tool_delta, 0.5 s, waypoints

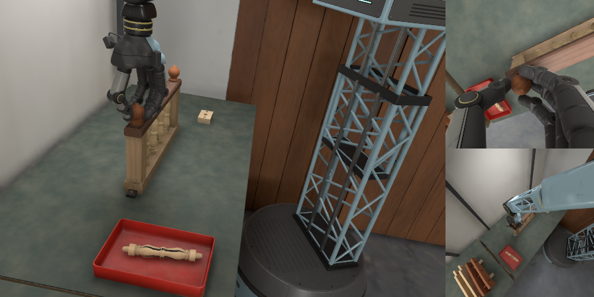R -163 336 747, -1 100 0, 58 0 81, 33, tips 0 -26 176, 30 6 172, 0 30 179, -30 8 173. Camera 571, 6 49 87, 99 -13 0

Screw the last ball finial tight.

R502503500500500500510t500495499i500512502m500507499r500512502
